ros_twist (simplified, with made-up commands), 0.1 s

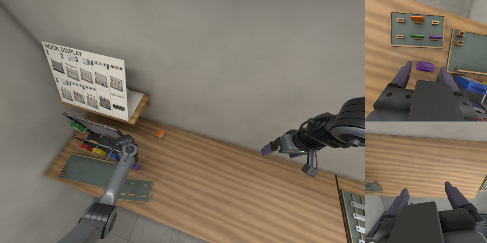R 391 -348 486, 0 0 -100, 0 -100 0, 94. L 372 341 110, -40 6 -91, 16 99 0, 72. Head 4 62. Camera 224 4 1006, 47 3 -88, 7 -100 0

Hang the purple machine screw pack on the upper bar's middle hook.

right_twist: {linear: {x: 0.000, y: 0.000, z: 0.000}, angular: {x: 0.00, y: 0.00, z: 0.00}}
right_gripper: {position: 0.094}
left_twist: {linear: {x: 0.002, y: 0.000, z: -0.109}, angular: {x: 0.00, y: 0.00, z: 0.00}}
left_gripper: {position: 0.072}
head: {pan: 0.00, tilt: 0.00}
